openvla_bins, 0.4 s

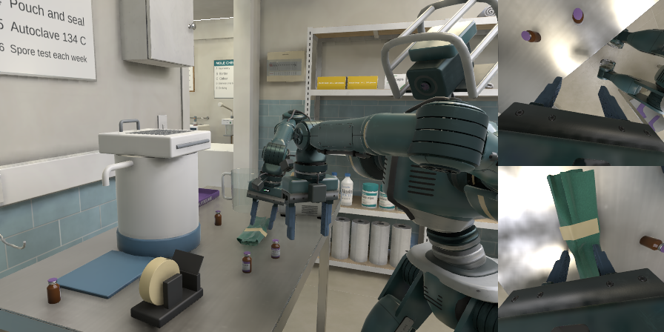R 38 168 1084, -17 96 21, -95 -22 21, 44. L 128 142 795, -1 98 18, 96 -4 28, 70. Base. Camera 379, 1 -99 -17

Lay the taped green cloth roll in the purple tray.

129 134 130 129 128 127 102 128 128 128 128 128 128 161 128 128 128
